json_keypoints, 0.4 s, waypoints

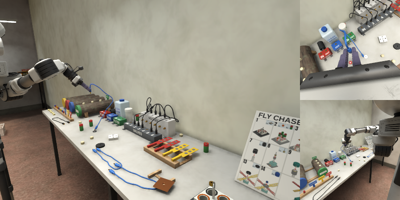R 691 -37 294, 65 -28 -71, -39 -92 0, 13. Base. Camera 194 -1397 504, 59 77 -22, 79 -62 -4
{"arm": {"points": [613.6, -3.4, 379.0, 697.6, -21.6, 293.7, 684.7, -51.9, 293.8]}, "base": [0.0, 0.0, 0.000]}

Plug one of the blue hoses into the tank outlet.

{"arm": {"points": [732.0, 37.7, 264.6, 813.7, 13.7, 179.6, 805.9, -4.7, 179.6]}, "base": [0.0, -0.1, 0.000]}
